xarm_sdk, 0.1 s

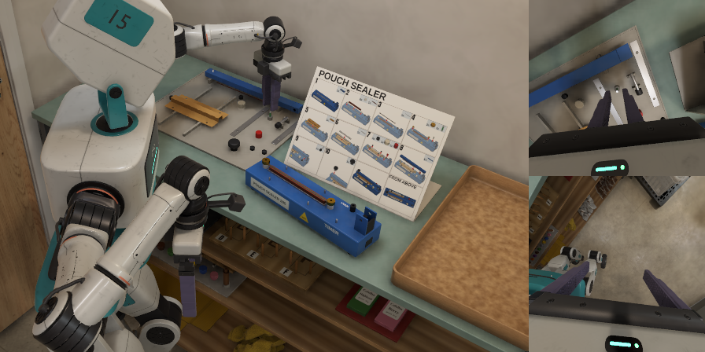R 260 -340 265, 0 0 -100, 0 -100 0, 128. L 427 593 65, 0 0 -100, 62 -79 0, 28. Base. Camera 362 -1222 1250, 2 77 -63, 100 0 3
right.set_servo_cartesian([260.4, -339.8, 265.0, -180.0, 0.0, 0.0])
right.set_gripper_position(850)
left.set_servo_cartesian([426.9, 592.9, 65.1, 179.9, 0.2, 38.1])
left.set_gripper_position(184)
base.move(0.0, 0.0, 0.0)

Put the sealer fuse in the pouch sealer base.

right.set_servo_cartesian([260.5, -339.9, 265.0, -180.0, 0.0, 0.0])
left.set_servo_cartesian([427.8, 593.2, 61.3, 180.0, -0.2, 38.1])
